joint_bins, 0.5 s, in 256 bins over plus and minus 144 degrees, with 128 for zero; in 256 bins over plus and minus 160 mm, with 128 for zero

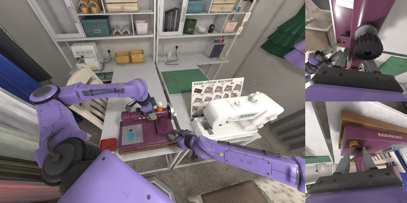R joints 96 29 60 120 30 30 -131, 412 75 133, 27 68 -69, -93 37 0, 40. L joints 99 80 84 135 -64 -84 29, 414 218 239, 22 -26 -94, 76 65 0, 46. Torso joints 761. Base. Camera 120 42 716, 58 35 -74, 52 -85 0

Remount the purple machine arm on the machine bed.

128 128 128 128 128 128 128 109 127 128 127 128 125 130 127 99 128 128 128 128
